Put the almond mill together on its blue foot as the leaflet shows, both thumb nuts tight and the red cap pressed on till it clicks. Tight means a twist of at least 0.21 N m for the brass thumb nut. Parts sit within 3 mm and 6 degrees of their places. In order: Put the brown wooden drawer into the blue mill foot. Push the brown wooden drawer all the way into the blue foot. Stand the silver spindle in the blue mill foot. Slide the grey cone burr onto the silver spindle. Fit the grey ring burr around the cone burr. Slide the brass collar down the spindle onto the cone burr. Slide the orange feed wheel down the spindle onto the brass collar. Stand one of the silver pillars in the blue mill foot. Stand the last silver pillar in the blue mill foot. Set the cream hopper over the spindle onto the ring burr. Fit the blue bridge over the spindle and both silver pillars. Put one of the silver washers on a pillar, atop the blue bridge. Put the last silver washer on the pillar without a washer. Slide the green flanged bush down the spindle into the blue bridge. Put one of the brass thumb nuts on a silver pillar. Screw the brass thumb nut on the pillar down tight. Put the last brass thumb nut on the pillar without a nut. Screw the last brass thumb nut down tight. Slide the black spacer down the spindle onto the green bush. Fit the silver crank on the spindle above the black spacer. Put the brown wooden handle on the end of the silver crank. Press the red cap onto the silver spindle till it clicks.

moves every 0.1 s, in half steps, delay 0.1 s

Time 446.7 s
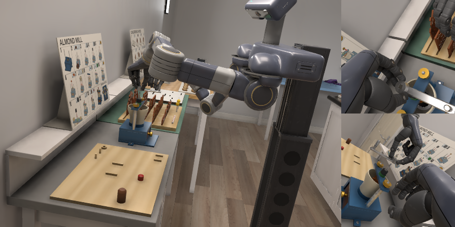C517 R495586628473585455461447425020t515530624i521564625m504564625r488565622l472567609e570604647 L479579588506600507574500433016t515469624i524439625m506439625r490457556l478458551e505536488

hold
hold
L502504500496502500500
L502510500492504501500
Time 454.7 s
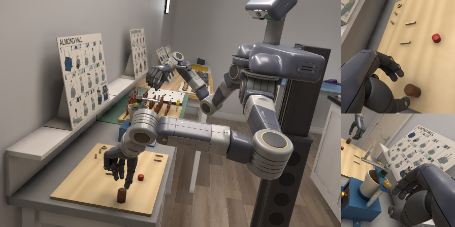C517 R495586627473585455461447425020t515530624i521564625m504564625r488565622l472567609e570604647 L483619457500600500555500417037t515479625i524427625m507427625r490459566l479460560e570572423

L504532502
L504536500
L502532500
L502528500
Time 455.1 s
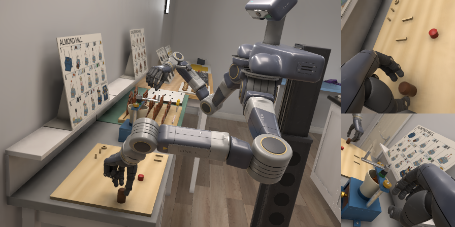C517 R495586627473585455461447425020t515530624i521564625m504564625r488565622l472567609e570604647 L483627457500600500555500417037t515479625i524427625m507427625r490459566l479460560e571577424

L502522502
L502510502
hold
hold
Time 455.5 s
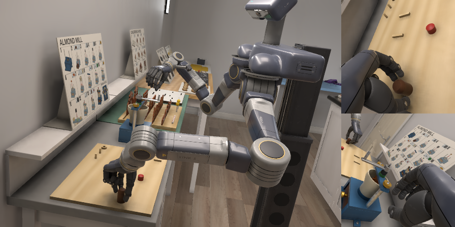C517 R495586627473585455461447425020t515530624i521564625m504564625r488565622l472567609e570604647 L483630457500600500555500417037t515479625i524427625m507427625r490459566l479460560e571578425

Lt500494500i500505500m500505500
hold
Lt500494500i500505500m500505500
L502500500t500495500i500505500m500505500
Lt500495500i500505500m500505500
